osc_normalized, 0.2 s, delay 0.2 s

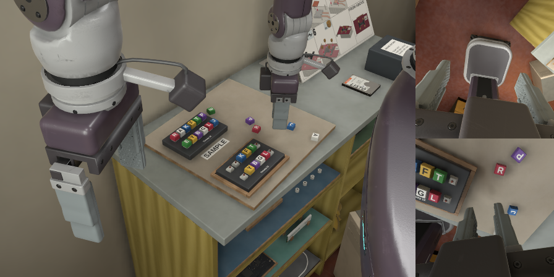R 300 -408 73, 0 1 -100, 22 -98 -1, 27. L 404 86 328, 0 0 -100, 0 -100 0, 94. Camera 203 377 686, 24 -72 -65, -96 -30 -2

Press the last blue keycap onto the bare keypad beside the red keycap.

[-0.019, -0.072, -0.021, -0.005, -0.008, -0.119, 0.43, 0.000, 0.000, 0.000, 0.000, 0.000, 0.000, -1.00]
